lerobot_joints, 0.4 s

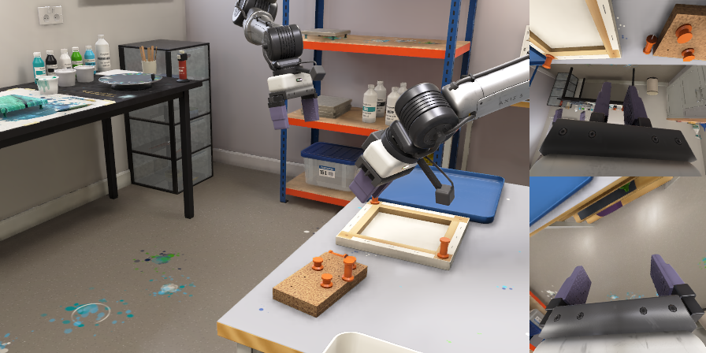R joints 19 33 -81 117 32 -74 -33, 201 -56 159, -10 24 -97, 92 38 0, 94. L joints -28 38 -8 106 65 -54 109, 248 302 127, 18 -54 -82, 94 33 0, 23. Torso joints 622. Base. Camera 757 1032 462, -38 -86 -34, -92 40 0
{"right_j1.pos": 19.4, "right_j2.pos": 33.5, "right_j3.pos": -81.4, "right_j4.pos": 117.3, "right_j5.pos": 32.0, "right_j6.pos": -74.4, "right_j7.pos": -32.9, "right_grip.pos": 100, "left_j1.pos": -28.3, "left_j2.pos": 38.4, "left_j3.pos": -7.6, "left_j4.pos": 105.6, "left_j5.pos": 65.4, "left_j6.pos": -54.1, "left_j7.pos": 108.9, "left_grip.pos": 25, "t1.pos": 622.3, "forward.pos": 0.0, "left.pos": 0.0, "turn_left.pos": 0.0}

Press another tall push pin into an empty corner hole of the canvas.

{"right_j1.pos": 19.4, "right_j2.pos": 33.5, "right_j3.pos": -81.4, "right_j4.pos": 117.3, "right_j5.pos": 32.0, "right_j6.pos": -74.4, "right_j7.pos": -32.9, "right_grip.pos": 100, "left_j1.pos": -15.5, "left_j2.pos": 40.4, "left_j3.pos": -9.3, "left_j4.pos": 98.2, "left_j5.pos": 49.8, "left_j6.pos": -65.8, "left_j7.pos": 125.1, "left_grip.pos": 25, "t1.pos": 622.3, "forward.pos": -0.1, "left.pos": -0.1, "turn_left.pos": 0.0}
